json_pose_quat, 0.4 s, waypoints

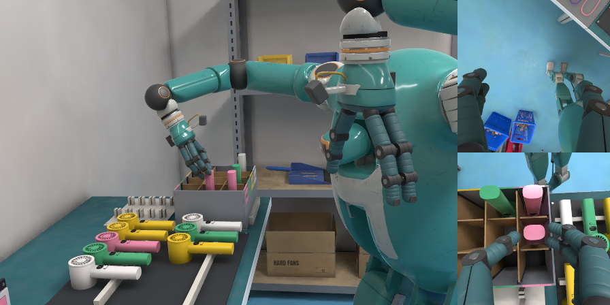R 366 -354 158, -44 27 -86, 50 87 2, 38, tips 0 -28 146, 12 28 147, -12 26 147. L 359 357 316, 0 0 -100, 0 -100 0, 126, tips 0 75 145, 12 -74 147, -12 -74 147. Base. Camera 720 868 497, -32 -92 -23, -94 34 -5
{"right": {"position": [0.366, -0.354, 0.158], "rotation": [0.254, -0.245, -0.932, -0.077], "gripper": 0.038, "thumb": [0.000, -0.028, 0.146], "index": [0.012, 0.028, 0.147], "middle": [-0.012, 0.026, 0.147]}, "left": {"position": [0.359, 0.357, 0.316], "rotation": [0.001, 1.000, 0.000, 0.000], "gripper": 0.126, "thumb": [0.000, 0.075, 0.145], "index": [0.012, -0.074, 0.147], "middle": [-0.012, -0.074, 0.147]}, "base": [0.000, 0.000, 0.000]}

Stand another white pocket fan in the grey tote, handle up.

{"right": {"position": [0.395, -0.323, 0.188], "rotation": [0.179, -0.250, -0.950, -0.053], "gripper": 0.039, "thumb": [0.000, -0.029, 0.146], "index": [0.012, 0.029, 0.147]}}
